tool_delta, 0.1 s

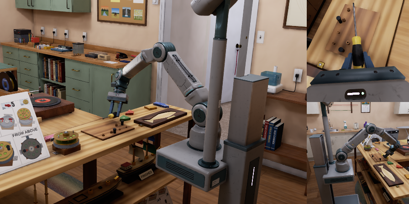R -192 603 1815, -15 84 -52, -96 0 27, 33. Base. Camera 658, 1 28 96, 100 -4 0

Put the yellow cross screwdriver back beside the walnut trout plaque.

R459475473497496506494 B500500500
